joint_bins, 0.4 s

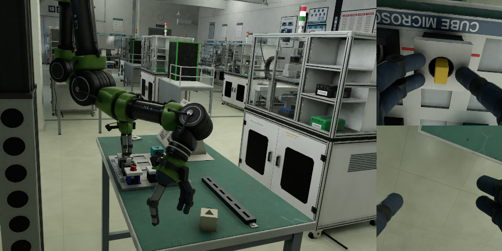R joints 50 2 87 -39 -99 -78, 264 -550 128, 0 0 -100, 91 42 0, 76, tips 0 -47 145, 12 46 147, -12 46 147. L joints -46 -13 92 -28 -108 -45, 275 83 70, 1 -1 -100, 0 100 -1, 30, tips 0 25 144, 12 -22 146, -12 -22 146. Torso joints 836. Base. Camera 16 -1213 530, 38 89 -24, 93 -37 7

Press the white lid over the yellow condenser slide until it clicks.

128 128 129 128 128 127 154 128 128 128 128 128 128 128 128 128 128 123 146 126 116 122 60 128 128 128 128 128 128 128 128 128 128 128 128 128
